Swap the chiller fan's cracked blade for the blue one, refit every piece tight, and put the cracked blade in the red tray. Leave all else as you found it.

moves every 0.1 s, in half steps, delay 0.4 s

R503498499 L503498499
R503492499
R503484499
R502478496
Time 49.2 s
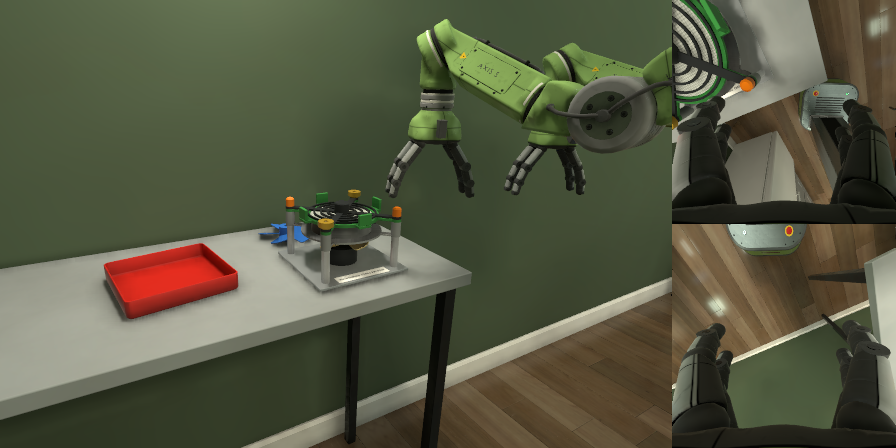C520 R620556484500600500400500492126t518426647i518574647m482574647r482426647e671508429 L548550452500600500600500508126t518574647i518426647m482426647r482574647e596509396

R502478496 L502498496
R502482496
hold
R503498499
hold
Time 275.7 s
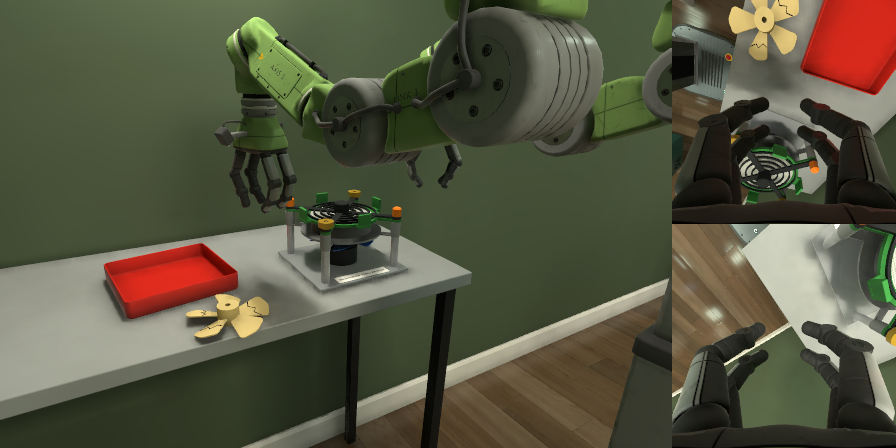C520 R558555490500600500400500504040t518472647i518528646m482528647r482472647e599517429 L468554430500600501420500561034t518525647i518475646m482475647r482525647e515513370

L482586448
L490584466
L496568483
L500542494
L502518496
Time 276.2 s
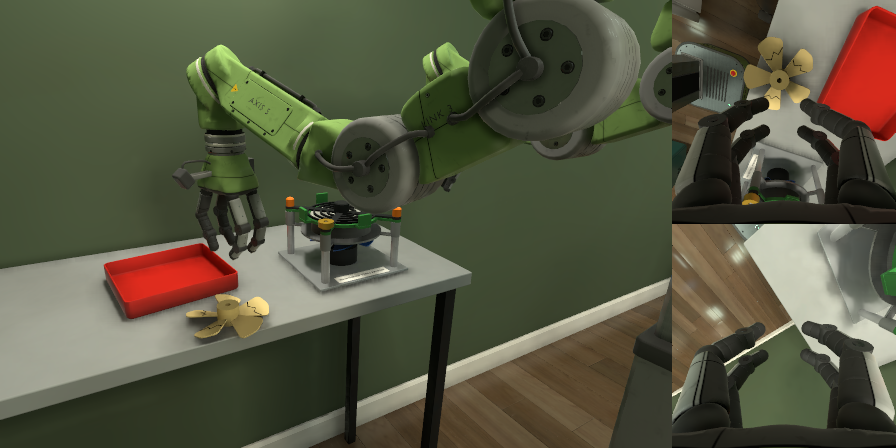C520 R559556490500600500400500504040t518472647i518528646m482528647r482472647e599518429 L460569409501600500420500561034t518525647i518475646m482475647r482525647e519524360

hold
hold
hold
hold
hold
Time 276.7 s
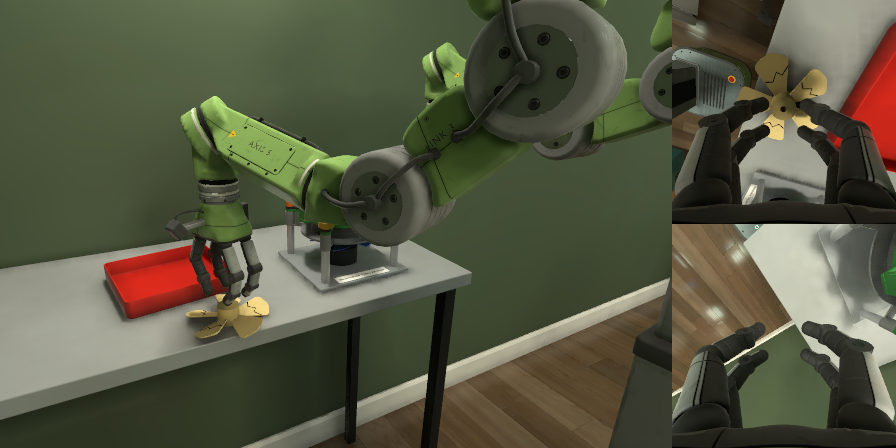C520 R559556490500600500400500504040t518472647i518528646m482528647r482472647e599518429 L459581406500600500421500561034t518525647i518475646m482475647r482525647e520528359

L502500501
hold
L503500499
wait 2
L501516498
L502532496
L502534496
L501522498t500497500i500502500m500503500r500497500
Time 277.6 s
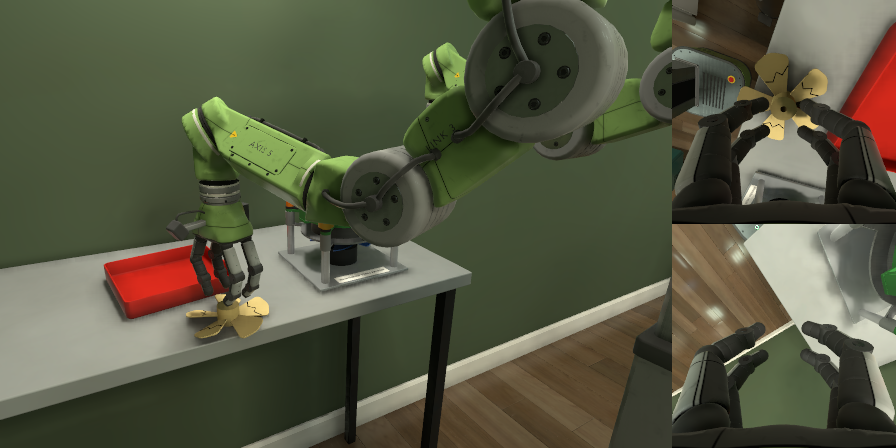C520 R559556490500600500400500504040t518472647i518528646m482528647r482472647e599518429 L459581406500600500420500561034t518525647i518475646m482475647r482525647e520528359

L503512499t500492500i500508500m500509500r500492500
L503506499t500488500i500511500m500512500r500488500
Lt500494500i500505500m500505500r500495500
Lt500496499i500506498m500507498r500493498
Lt500493497i500511496m500511496r500489496
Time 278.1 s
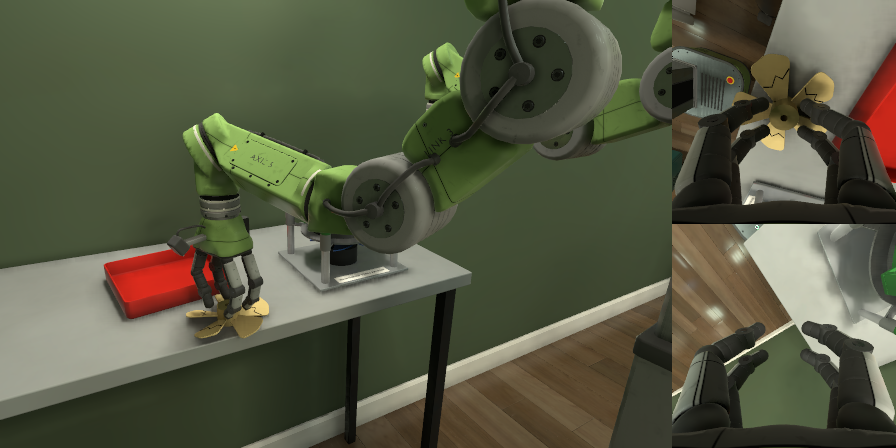C520 R559556490500600500400500504040t518472647i518528646m482528647r482472647e599518429 L459588406500600500420500561032t518524647i518476646m482476647r482524647e520530359

Lt500494498i500509497m500509497r500491497
Lt500494498i500508498m500508497r500492497
Lt500494498i500508498m500508497r500491497
Li500509497m500509497
hold
